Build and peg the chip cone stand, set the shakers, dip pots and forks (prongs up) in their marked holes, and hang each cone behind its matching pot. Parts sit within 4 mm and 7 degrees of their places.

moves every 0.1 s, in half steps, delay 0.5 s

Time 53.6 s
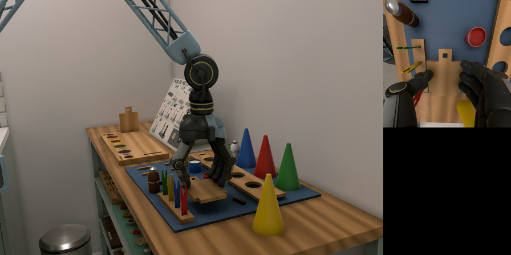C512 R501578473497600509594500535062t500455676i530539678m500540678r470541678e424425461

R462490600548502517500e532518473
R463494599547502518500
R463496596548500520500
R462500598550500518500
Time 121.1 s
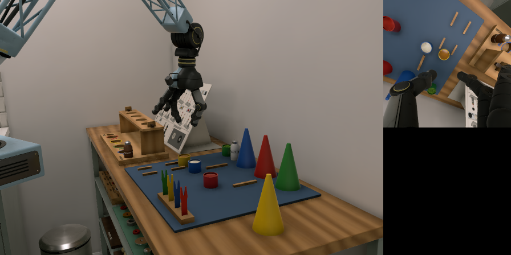C512 R500561554495600503422494562048t500463676i530622660m500534678r470624657e442430475

R565542520500488497500
R534542517500494497500
R513536510500496497500
R502520506
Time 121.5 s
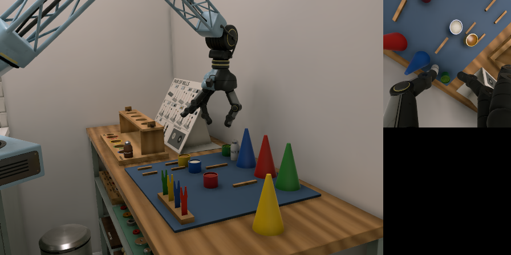C512 R527565556494600502412494547048t500463676i530622660m500534678r470624657e459446478

R498506501
hold
hold
hold
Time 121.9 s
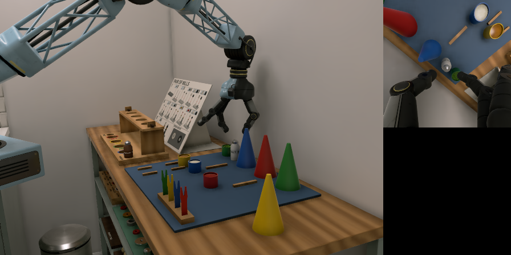C512 R536574559495600502409494541048t500463676i530622660m500534678r470624657e466457482

hold
hold
R500500503
hold
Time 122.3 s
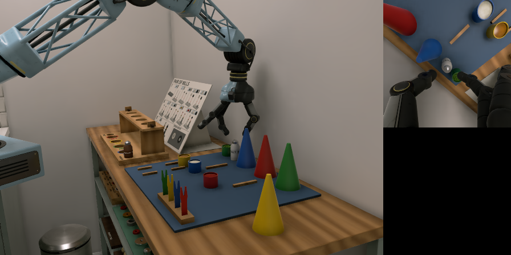C512 R536574559495600502409495541048t500463676i530622660m500534678r470624657e466457482

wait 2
R496510498
R494524499
R497554500
R500574500
R500564500
